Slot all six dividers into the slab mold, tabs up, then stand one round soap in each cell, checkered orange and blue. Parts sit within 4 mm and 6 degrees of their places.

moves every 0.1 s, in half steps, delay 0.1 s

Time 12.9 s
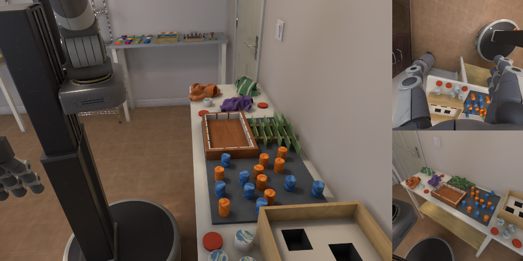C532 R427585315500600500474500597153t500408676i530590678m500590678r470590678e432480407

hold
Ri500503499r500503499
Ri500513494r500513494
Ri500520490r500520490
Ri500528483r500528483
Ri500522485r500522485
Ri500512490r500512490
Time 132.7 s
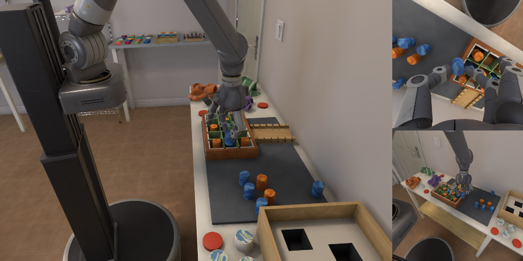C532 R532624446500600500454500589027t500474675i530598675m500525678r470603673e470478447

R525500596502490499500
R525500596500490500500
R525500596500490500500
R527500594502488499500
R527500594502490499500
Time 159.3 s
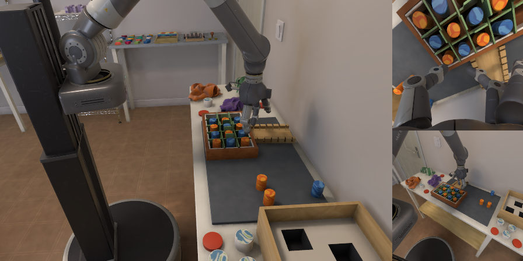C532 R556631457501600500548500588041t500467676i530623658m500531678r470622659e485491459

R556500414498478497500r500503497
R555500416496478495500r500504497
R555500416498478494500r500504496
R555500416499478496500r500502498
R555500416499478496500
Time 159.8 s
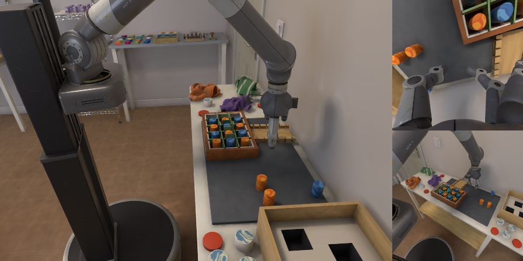C532 R571631433505600499528500596041t500467676i530625657m500531678r470625657e491501446

R555500416498478494500
R553498417498478494500
R553498417499478496500
R556502417499478496500
R554508418499480496500
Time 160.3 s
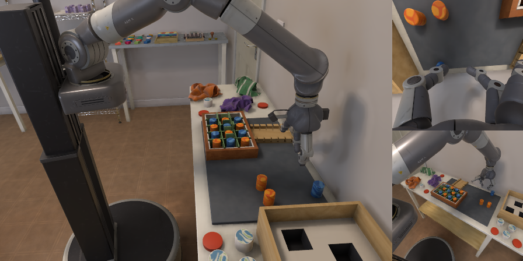C532 R587631410508600500506500600041t500467676i530625657m500531678r470625657e495517432

R548514423499482496500
R536526444499488496500
R522532466
R513520488
hold
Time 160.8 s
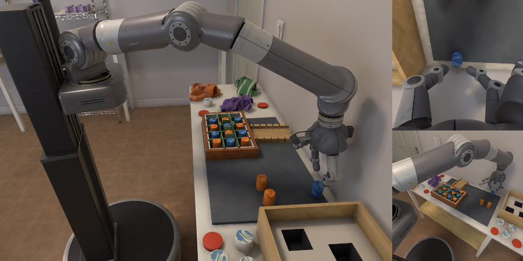C532 R595637397510599501497500600041t500467676i530625657m500531678r470625657e499536427

hold
hold
R500500500
hold
R498512501
R496534501
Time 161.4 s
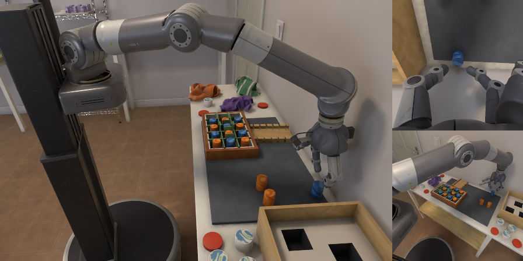C532 R595637397511599500497500600041t500467676i530625657m500531678r470625657e499536427

R496544501
R500536500
R500522500t500505500m500495500
R500510500
Rt500505500m500495500
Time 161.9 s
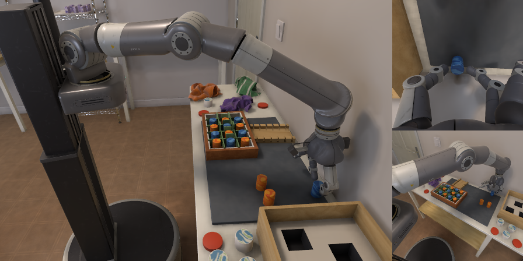C532 R595646397510599500497500600038t500468676i530625657m500529678r470625657e500541427

Rt500505500m500495500
Rt500505500m500495500
Rt500501500m500499500
Rt500503499i500499501m500494498r500498502
R500490500t500505498i500495504m500490496r500493506
R500470500t500507498i500492507m500488496
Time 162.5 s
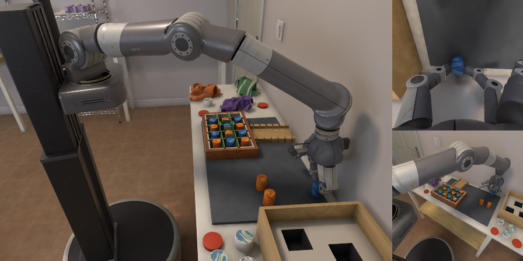C532 R594646397511599500497500600029t500473676i530624658m500525678r470624658e500541427

R498444501i500492506r500492506
R497418502t500508498i500492506m500488497r500492506
R489414518500506500500i500492506r500492506
R476430545500516500500i500492505r500492505
R462456570500524500500i500492505r500492505
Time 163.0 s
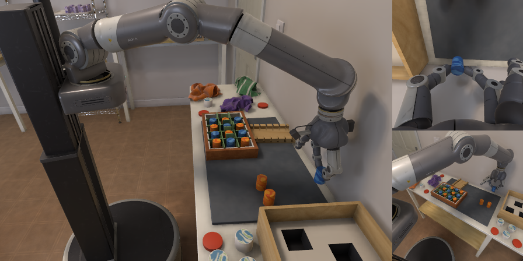C532 R593628399511599500501500600027t500473676i530612667m500524678r470612667e496522429

R454480586501530502500i500492505r500492505
R450496588501532502500i500492505m500488496r500492505
R450500591501532502500i500493504r500493504
R450500591501530502500
R450500591501530502500
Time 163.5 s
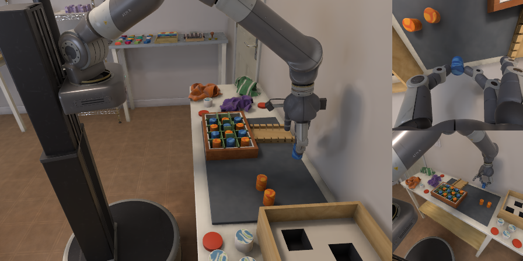C532 R580624423511599497529500596027t500474676i530600674m500524678r470600674e490500443

R450500591500532503500
R450500591500532503500i500498500r500498501
R451500593501532502500
R450500591500532500500i500498501
R450500591500532500500i500497501
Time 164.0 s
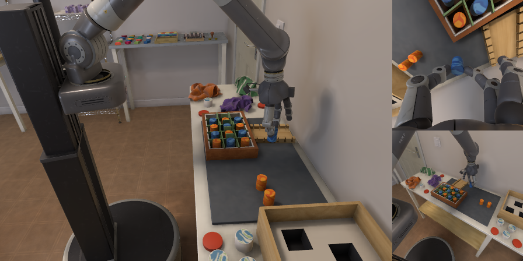C532 R566624449509599494557500582027t500474676i530597675m500524678r470598675e484490461

R450500591501532502500
R452500590501530502500
R452500590501530502500
R452498590500532500500
R450500591500532500500
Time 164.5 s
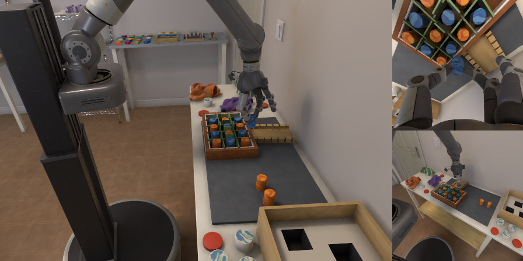C532 R552624474507599492579499561027t500474676i530594676m500524678r470598676e477484479

R450500591500532503500
R450500591500532503500
R452500590501528502500
R452500590501524502500
R457504576500516500500
